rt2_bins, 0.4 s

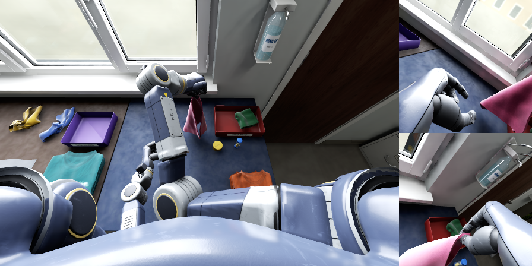R 517 14 351, 13 -21 -97, 72 -65 24, 0, tips 11 45 123, 17 53 126, 6 45 63, -10 43 56, -22 42 51. L 371 158 183, 64 -66 -40, -72 -70 0, 15, tips 15 -26 125, 15 -68 125, 6 -44 74, -9 -40 66, -21 -39 60. Base. Head 0 60. Camera 98 1 778, 50 0 -87, 0 -100 0

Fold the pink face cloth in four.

0 128 139 125 133 122 145 254 128 128 128 128 128 128 128 128 128 128 128 128 128 128 128 126 131 126 128 129 134 213 128 128 128 128 128 128 128 128 128 128 128 128 128 128 128 128 128 128 128 128
